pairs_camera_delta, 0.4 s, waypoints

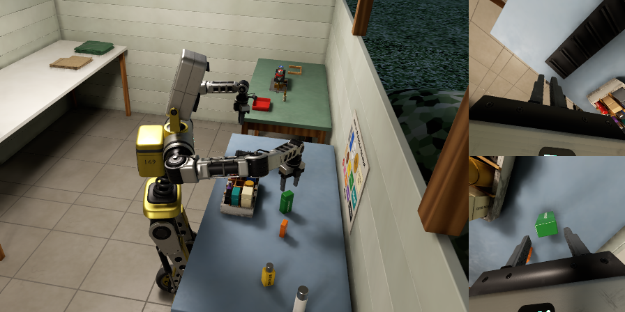R 250 137 1726, -5 84 54, 84 -26 48, 66. L 38 -193 2133, -4 84 54, 36 52 -78, 13. Base. Camera 1189, 5 -84 -54

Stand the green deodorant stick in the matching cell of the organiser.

R: position x=+0 y=+39 z=+24 rotation rx=+0.2 ry=+1.9 rz=+0.5 | L: position x=+0 y=+0 z=+0 | base forward=+0 left=+0 turn_left=+0.0
